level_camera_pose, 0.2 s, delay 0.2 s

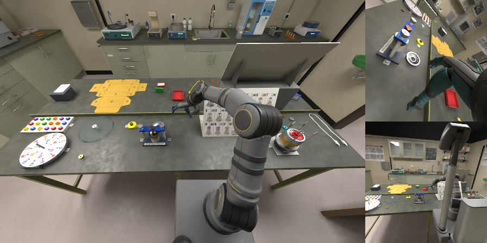R -4 539 508, -2 100 1, -94 -2 34, 81, tips 12 -18 99, 18 96 100, 4 96 102. Base. Head 0 50. Camera 688, 0 77 64, 100 0 0
R499635377498600501406498534081t500500500i500500500m500500500 B500500500 E500500

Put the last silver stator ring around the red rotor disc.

R471646380497600500400497502081i500501500m500499500
